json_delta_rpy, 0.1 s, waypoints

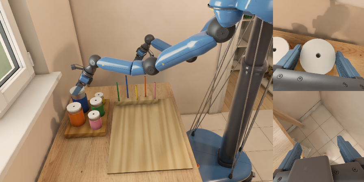R 660 -215 884, 49 0 -87, -12 -99 -6, 94. L 831 350 944, 58 25 -78, 39 -92 0, 87. Base. Camera 95 1162 1587, 33 -77 -55, -93 -36 -5

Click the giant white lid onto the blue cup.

{"right": {"position": {"x": -0.4, "y": -0.2, "z": 0.6}}, "left": {"position": {"x": -0.4, "y": -0.4, "z": 0.1}, "rotation": {"roll": 0.0, "pitch": 0.5, "yaw": -0.1}, "grip": 0.82}, "base": {"forward": -0.2, "left": -0.2, "turn_left": 0.0}}
